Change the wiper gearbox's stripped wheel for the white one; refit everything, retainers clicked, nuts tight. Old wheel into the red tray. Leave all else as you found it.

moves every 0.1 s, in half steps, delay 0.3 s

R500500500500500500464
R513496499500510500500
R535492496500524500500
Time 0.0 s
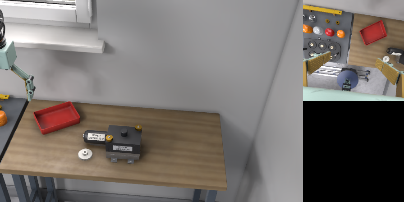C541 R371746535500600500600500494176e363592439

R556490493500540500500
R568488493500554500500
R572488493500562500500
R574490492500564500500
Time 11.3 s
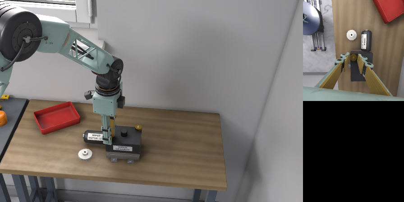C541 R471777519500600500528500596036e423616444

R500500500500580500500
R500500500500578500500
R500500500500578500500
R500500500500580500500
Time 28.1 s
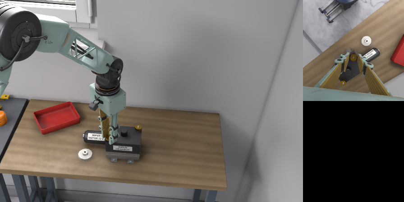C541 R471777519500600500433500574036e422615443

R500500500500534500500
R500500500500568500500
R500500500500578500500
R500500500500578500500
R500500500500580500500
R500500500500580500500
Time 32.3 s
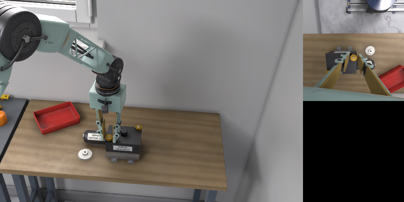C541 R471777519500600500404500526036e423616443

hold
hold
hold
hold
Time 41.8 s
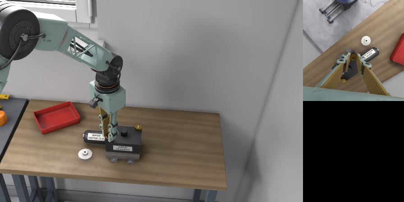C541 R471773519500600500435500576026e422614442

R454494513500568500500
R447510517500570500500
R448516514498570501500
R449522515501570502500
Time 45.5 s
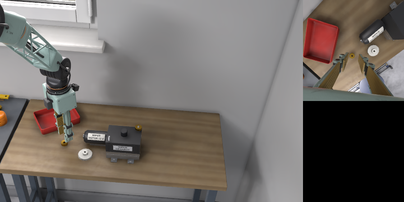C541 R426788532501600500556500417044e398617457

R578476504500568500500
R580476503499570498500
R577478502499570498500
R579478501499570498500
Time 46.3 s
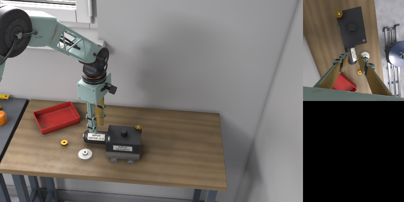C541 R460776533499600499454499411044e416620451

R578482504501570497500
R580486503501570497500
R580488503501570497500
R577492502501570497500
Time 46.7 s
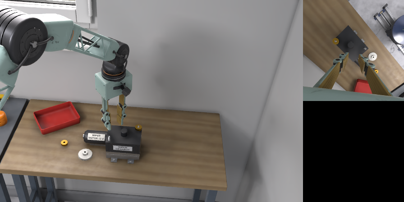C541 R477772534499600500415499447044e425624450

R566500503501568497500
R543520503501560497500
R519538501501550497500
R504542500501530497500
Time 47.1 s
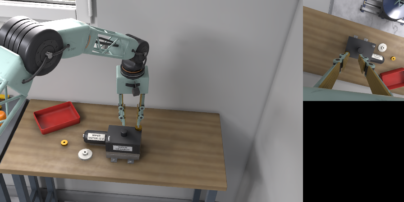C541 R495769534499600500400499499044e434631449

R499532498501512497500
R498518501
R498508501
R500502500
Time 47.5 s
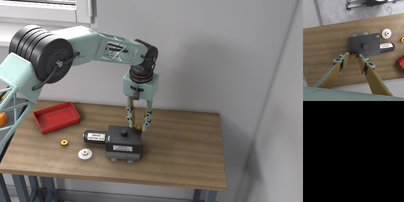C541 R501775535499600500406499535044e438637451

R500500500500500500500
hold
hold
R500500500500500500460
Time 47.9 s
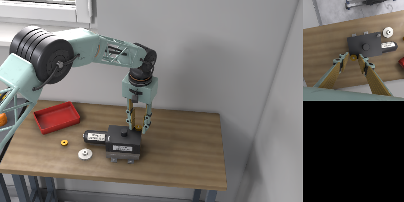C541 R500778535500600500407500537044e438637451

R500500500500500500460
R500500500500500500460
R500500500500500500460
hold
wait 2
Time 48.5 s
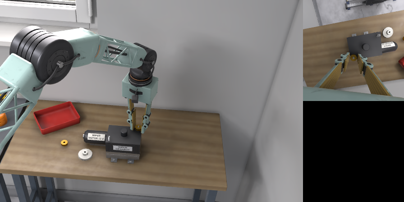C541 R500778535500600500407500537035e438637451

hold
R500500500500466500500
R500500500500432500500
R500500500500420500500
R500500500500422500500
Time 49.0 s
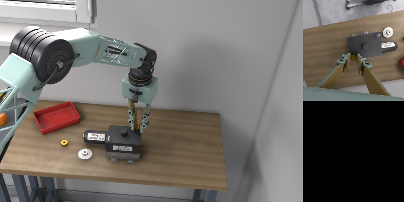C541 R500778535500600500407500537026e438637451

R500500500500422500500
R500500500500420500500
R500500500500420500500
R500500500500420500500
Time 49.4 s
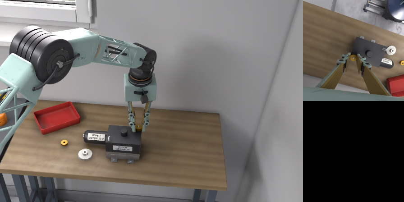C541 R500778535500600500402500482026e438637451

R500500500500420500500
R500500500500422500500
R500500500500422500500
R500500500500420500500
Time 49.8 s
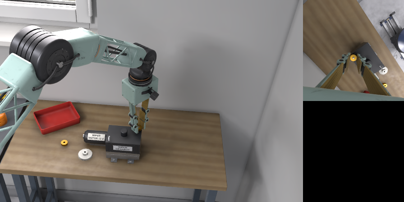C541 R501778535500600500430500429026e438637451

R500500500500420500500
R500500500500422500500
R500500500500422500500
R499500498500420500500
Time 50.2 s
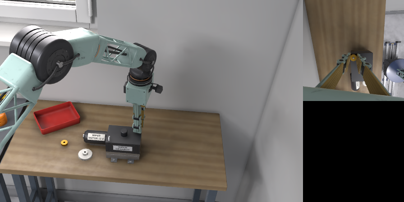C541 R501778535500600500483500401026e438637451

R499500498500420500500
R499500498500420500500
R499500498500420500500
R499500498500420500500
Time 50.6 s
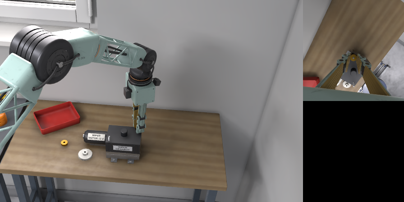C541 R501778535500600500542500409026e438637451

R499500498500422500500
R499500498500422500500
R499500498500420500500
R499500498500420500500
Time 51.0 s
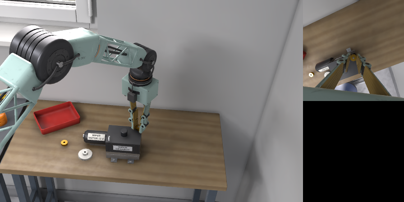C541 R501777535500600500587500450026e438637451

R501500497500420500500
R501500497500420500500
R501500497500422500500
R501500497500420500500
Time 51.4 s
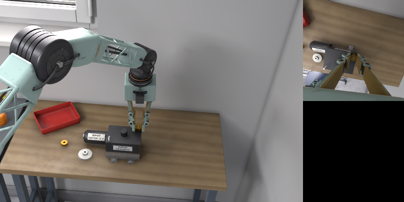C541 R500777535500600500600500509026e438637451

R502500499500420500500
R502500499500422500500
R502500499500422500500
R502500499500420500500
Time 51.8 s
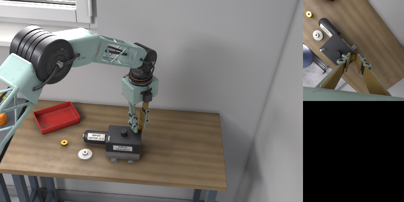C541 R500777535500600500577500564026e438637451

R502500499500420500500
R502500499500420500500
R502500499500420500500
R502500499500422500500
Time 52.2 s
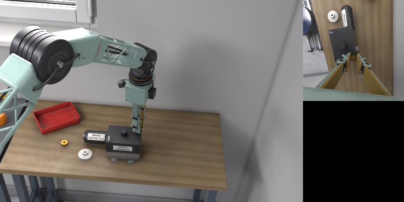C541 R500777535499600500526500596026e438637451

R502500499502422499500
R502500499502430499510
R502500499500460500500
hold
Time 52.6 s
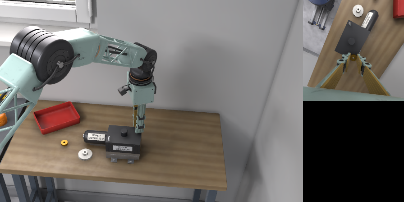C541 R500777535500600500466500594026e438637451

hold
hold
hold
R500500500500534500500
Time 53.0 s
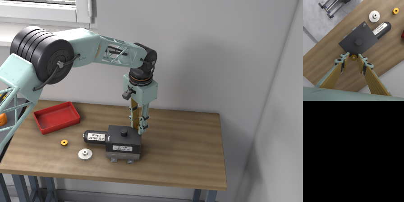C541 R501777534500600500437500578036e438637451

R500500500500568500500
R501500502500580500500
R501500502500580500500
R500500500500580500500
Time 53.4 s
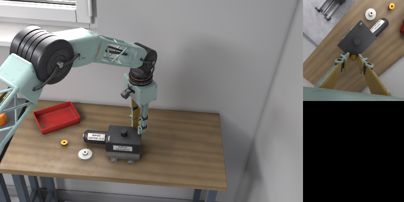C541 R501777535500600500452500588036e438637451

R500500500500580500500
R500498500500580500500
R500500500500580500500
R500500500500578500500
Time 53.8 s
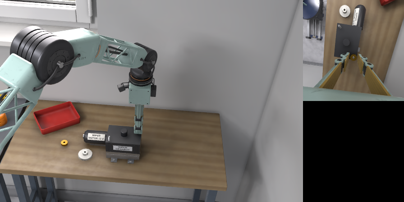C541 R501777535500600500512500599036e438637451

R500500500500578500500
R500500500500580500500
R498500501500580500500
R498502501498578501500
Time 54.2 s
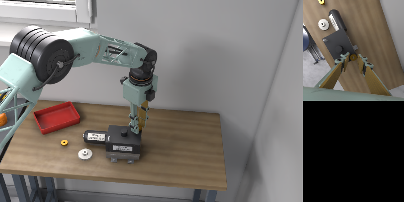C541 R501777535500600500560500580036e438637451

R500500500498578501500
R500500500500580500500
R500498500500580500500
R500500500500578500500
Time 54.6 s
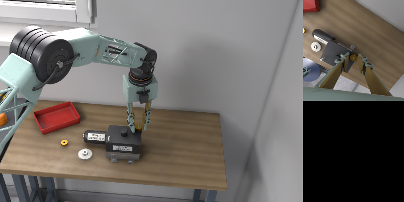C541 R500777535500600500595500531036e438637451

R500502500500578500500
R500500500500580500500
R500500500500580500500
R500500500500580500500
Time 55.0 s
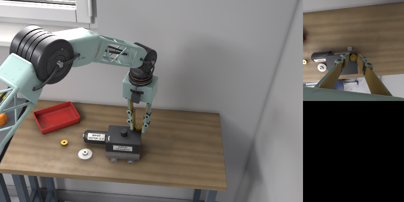C541 R500777535500600500593500464036e438637451

R500500500500578500500
R500500500500578500500
R500500500500578500500
R500500500500580500500
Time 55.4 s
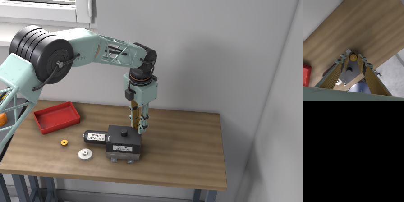C541 R500777535500600500555500416036e438637451

R500500500500580500500
R500500500500578500500
R500500500500578500500
R501500502500580500500
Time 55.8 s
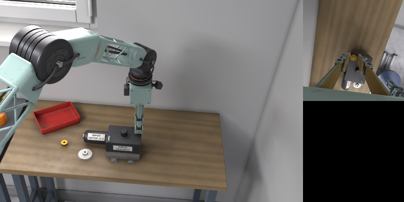C541 R501777535500600500498500400036e438637451

R501500502500580500500
R500500500500580500500
R500500500500578500500
R500500500500578500500
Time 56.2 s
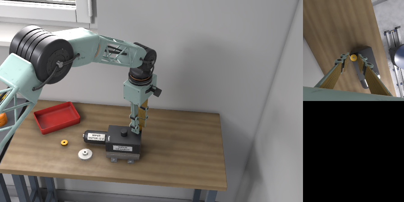C541 R501777535500600500441500419036e438637451

R500500500500580500500
R500498500500580500500
R500500500500578500500
R500500500500578500500
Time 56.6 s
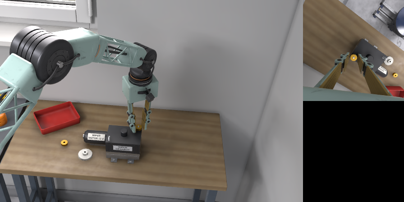C541 R501777535500600500405500468036e438637451

R500500500500570500464
R500500500500540500500
R500500500500512500500
hold
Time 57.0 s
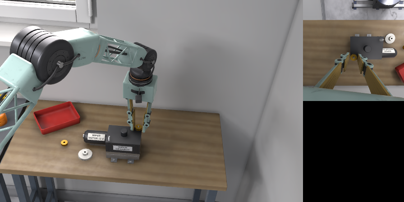C541 R501777535500600500402500520036e438638451

hold
hold
hold
R500500500500466500500
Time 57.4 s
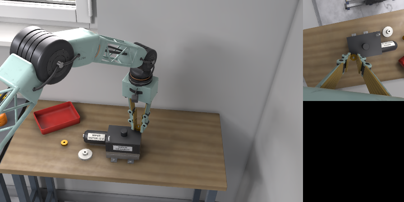C541 R501777535500600500407500538026e438638451

R500500500500432500500
R500500500500420500500
R500500500500422500500
R500498500500422500500
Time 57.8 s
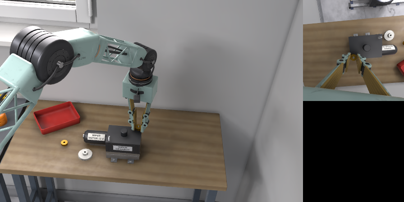C541 R500777535500600500402500520026e438638451

R500498500500420500500
R500498500500420500500
R500498500500420500500
R502498499500420500500
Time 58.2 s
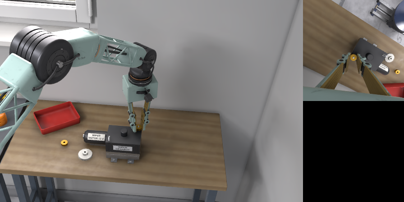C541 R500777535500600500408500461026e438637451

R503498501500422500500
R503498501500422500500
R501498502500420500500
R503498501500420500500
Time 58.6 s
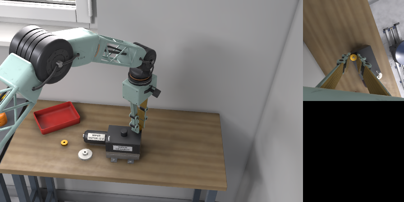C541 R500777535500600500447500415026e438637451

R503498501500420500500
R503498501500422500500
R501498502500422500500
R501498502500420500500
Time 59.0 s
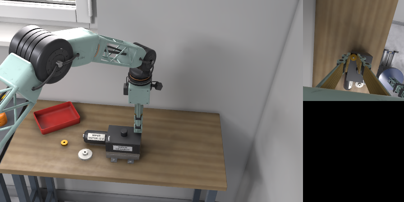C541 R500777535500600500506500400026e438637451

R503498501500420500500
R503498501500420500500
R501498502500422500500
R501498502500422500500
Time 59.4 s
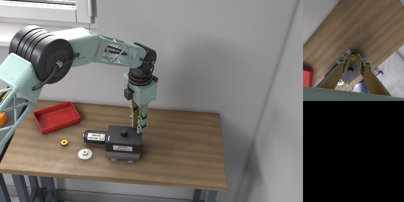C541 R500777535500600500562500421026e438637451

R501498502500420500500
R501498502500420500500
R501498502500422500500
R501498502500420500500
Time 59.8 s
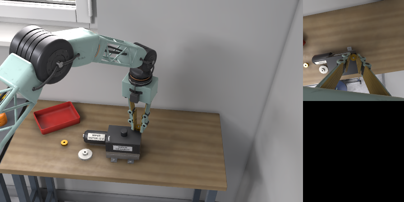C541 R500777535500600500596500471026e438637451

R501498502500420500500
R501498502500422500500
R501498502500420500500
R500498500500420500500
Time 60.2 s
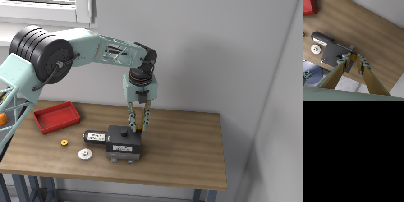C541 R501777535500600500595500531026e438637451

R500498500500420500500
R498498501500420500500
R498498501500420500500
R500498500500422500500
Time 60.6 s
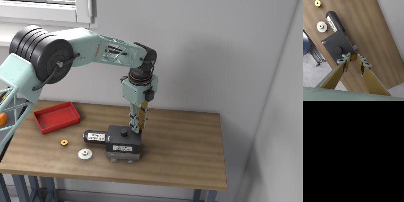C541 R501777535500600500560500580026e438637451

R500498500500422500500
R500498500500420500500
R500498500500420500500
R499498498500422500500
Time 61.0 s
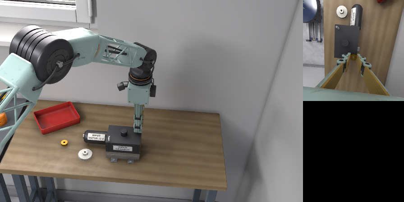C541 R501777535500600500504500600026e438637451

R499498498500430500510
R499498498500460500500
hold
hold
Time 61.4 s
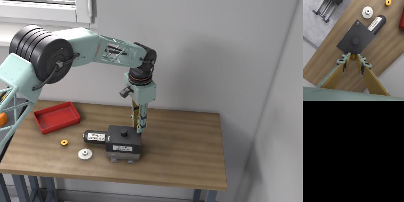C541 R501777535500600500453500588026e438637451

hold
R500502500
hold
hold
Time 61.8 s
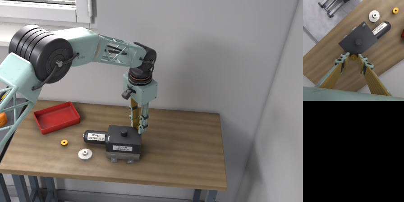C541 R501777535500600500438500578036e438636451

hold
R500500500500534500500
R500500500500568500500
R500500500500578500500
R500500500500580500500
R500500500500580500500
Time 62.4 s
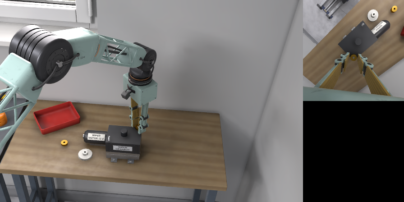C541 R501777535500600500446500584036e438637451

R500500500500580500500
R500500500500578500500
R500500500500578500500
R500500500500580500500
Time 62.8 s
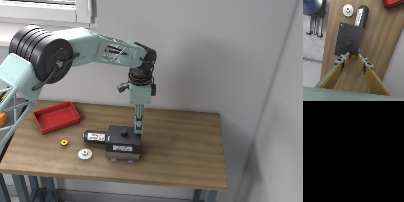C541 R501777535500600500504500600036e438637451

R500500500500580500500
R500500500500580500500
R500500500500578500500
R500500500500578500500
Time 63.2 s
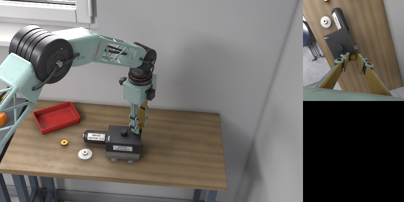C541 R501777535500600500560500580036e438637451

R500500500500580500500
R500500500500578500500
R500500500500578500500
R500500500500580500500
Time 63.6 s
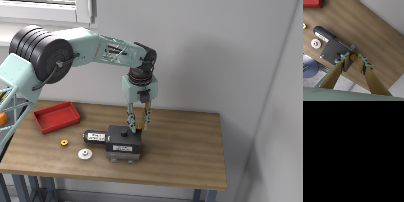C541 R501777535500600500595500531036e438637451

R500500500500580500500
R500500500500580500500
R500500500500578500500
R500500500500578500500
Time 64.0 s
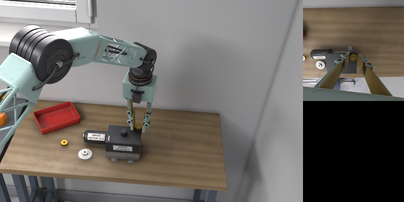C541 R501777535500600500598500478036e438637451

R500500500500580500500
R500500500500578500500
R500500500500578500500
R500500500500580500500
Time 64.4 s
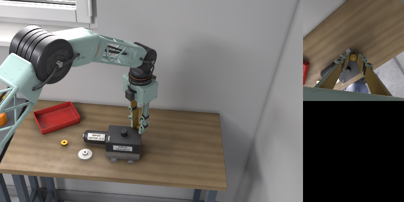C541 R501777535500600500562500421036e438637451

R500500500500580500500
R500500500500578500500
R500500500500578500500
R500500500500580500500
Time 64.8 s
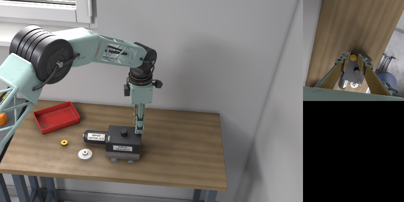C541 R501777535500600500505500400036e438637451

R500498500500580500500
R500500500500578500500
R500500500500578500500
R500500500500580500500
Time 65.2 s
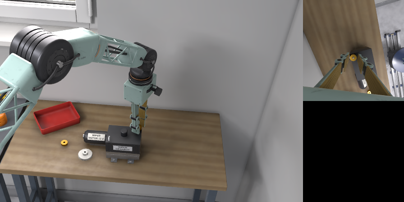C541 R501777535500600500447500415036e438637451

R500500500500580500500
R500500500500578500500
R500500500500578500500
R500500500500580500500
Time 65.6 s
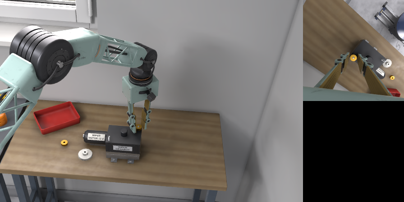C541 R501777535500600500408500461036e438637451

R500500500500570500464
R500500500500540500500
hold
hold
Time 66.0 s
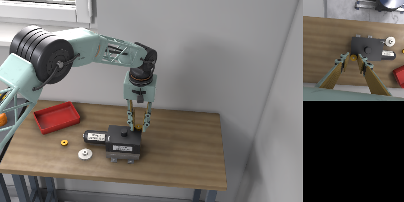C541 R500777535500600500402500520036e438637451

R500500500499500498500
hold
hold
hold
